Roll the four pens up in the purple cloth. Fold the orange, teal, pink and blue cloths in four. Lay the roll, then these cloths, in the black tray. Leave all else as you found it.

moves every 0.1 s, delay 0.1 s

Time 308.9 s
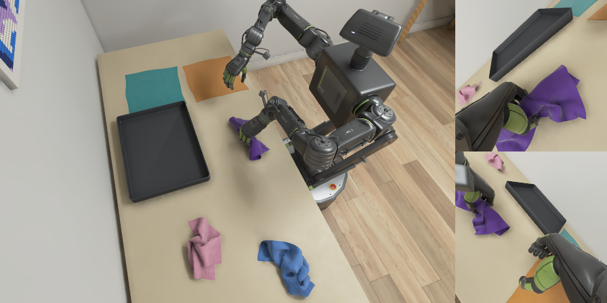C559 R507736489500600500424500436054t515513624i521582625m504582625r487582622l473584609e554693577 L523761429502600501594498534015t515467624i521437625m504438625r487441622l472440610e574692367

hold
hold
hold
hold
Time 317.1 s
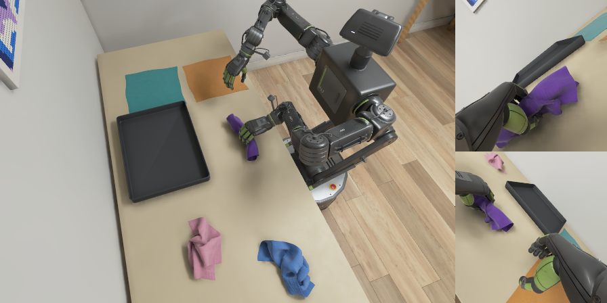C559 R507736489500600500424500436054t515513624i521582625m504582625r487582622l473584609e554693577 L519758427462592486586540531014t516467623i521437625m504438625r487440622l472440610e571695371

L504497501502500494500t499511501i500492500m500491500r501490500l501492500
L503498500503500494500t499511501m500494500l500493499
L503498500503500493500t500512500i500492500m500493500r500492500l500490500
L504499500503500492500t500506500i500496500m500496500r500495500l500493500
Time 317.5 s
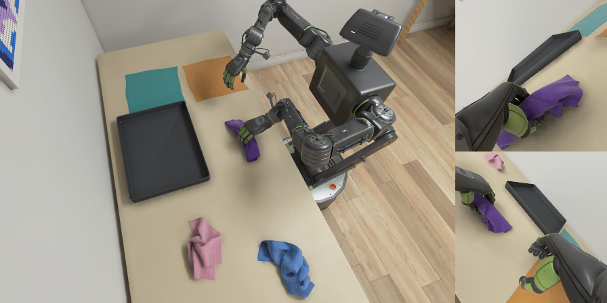C559 R507736489500600500424500436054t515513624i521582625m504582625r487582622l473584609e554693577 L520758428471595489590531532032t515477624i521430625m504429625r488430622l473430610e572694370

L503499500503500492500t500507500i500492500m500492500r500491500l500491500e502495499
L503499500503500493500t500503500i500495500m500495500r500495500
L502498500503500494500t500510500i500489500m500489500r500489500l500491500
L501497500502500496500t500508500i500492500
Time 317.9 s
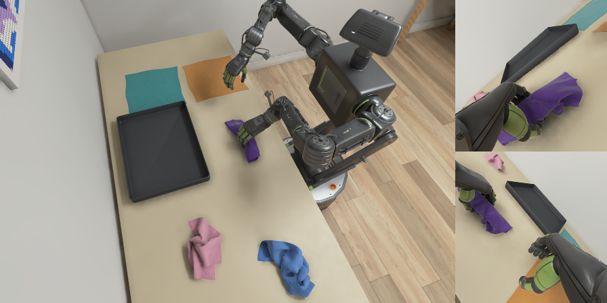C559 R507736489500600500424500436054t515513624i521582625m504582625r487582622l473584609e554693577 L522758428483598493592519533048t515485624i521422625m504422625r488421622l472420609e574693368

hold
L501498499l500497500
hold
hold
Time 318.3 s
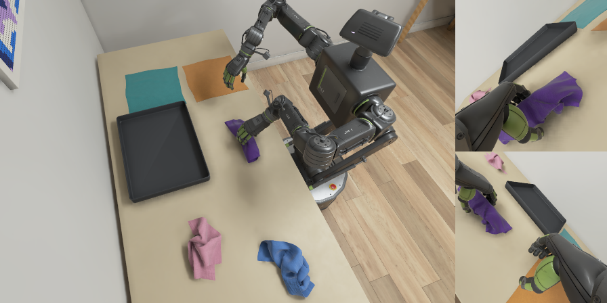C559 R507736489500600500424500436054t515513624i521582625m504582625r487582622l473584609e554693577 L522757428486599495593514534063t515492624i521414625m504414625r488414622l472412609e574692368

hold
L501497500t500502500i500498500m500497500r500497500l500498499
L501494500500500499500t500505500i500495500m500495500r500495500l500496499
L501491499
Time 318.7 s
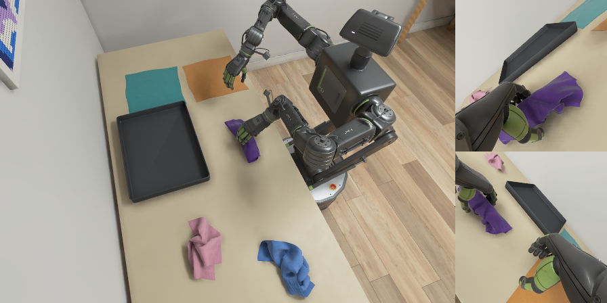C559 R507736489500600500424500436054t515513624i521582625m504582625r487582622l473584609e554693577 L522757428486599495593515534064t515493624i521414625m504413625r488413622l472411609e574692368

L501489499501500499500m500497500r500497500l500495498
L501488499501500499500
L500488499501500498500i500499500
L500484499501500498500
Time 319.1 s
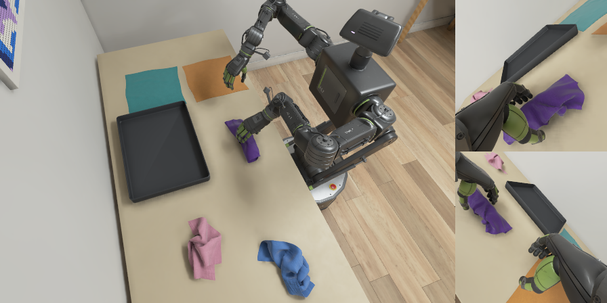C559 R507736489500600500424500436054t515513624i521582625m504582625r487582622l473584609e554693577 L522753428488599496593513534073t515497624i521409625m504409625r488408622l473409609e575690367

L501479498501500498500e505486498
L502477497501501497500e506485498
L502476496501501497500e507487496
L502481496501500498500e505491498
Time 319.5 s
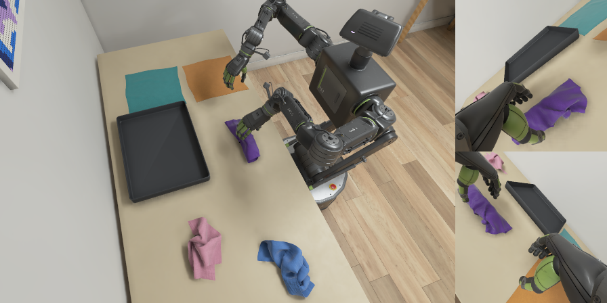C559 R507736489500600500424500436054t515513624i521582625m504582625r487582622l473584609e554693577 L522744427493600497594508533074t515498624i521408625m504409625r488408622l473409609e578684366

L502486497
L502492499500500499500
hold
hold
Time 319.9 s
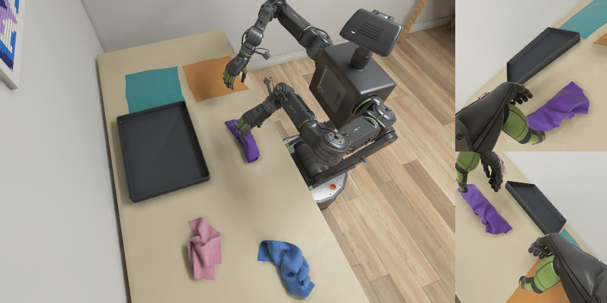C559 R507736489500600500424500436054t515513624i521582625m504582625r487582622l473584609e554693577 L522739426495600498594506534074t515498624i521408625m504409625r488408622l473409609e579682365

hold
B500498500
B500493500
B500485500
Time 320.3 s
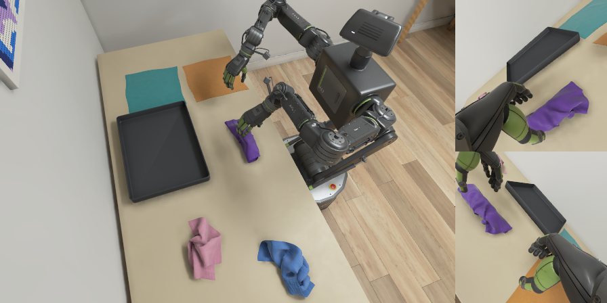C559 R507736489500600500424500436054t515513624i521582625m504582625r487582622l473584609e554693577 L522739427495600498594506534074t515498624i521408625m504409625r488408622l473409609e579682366

R500499501500501500500 L500499501 B500477500
L500499502500500500500 B500469500
L500499502 B500462500
B499456500
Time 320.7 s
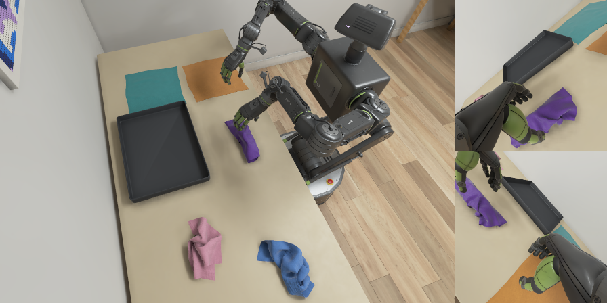C559 R503736501500600500423500436054t515513624i521582625m504582625r487582622l473584609e549692590 L518739439495600498594506534074t515498624i521408625m504409625r488408622l473409609e574682378

B499451500
B500446499
B500443499
B499440500
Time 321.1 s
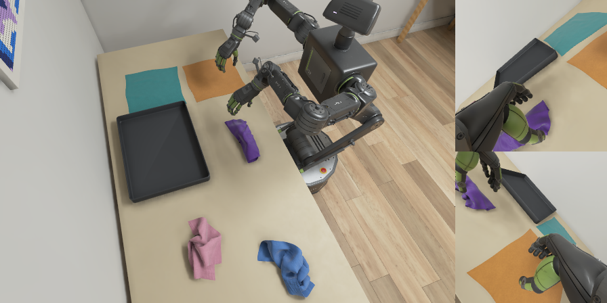C559 R496736521500600500423500436054t515513624i521582625m504582625r487582622l473584609e544692605 L511739458495600498594506533074t515498624i521408625m504409625r488408622l473409609e568682394

B499437500
B500436500
B500437500
B500438500
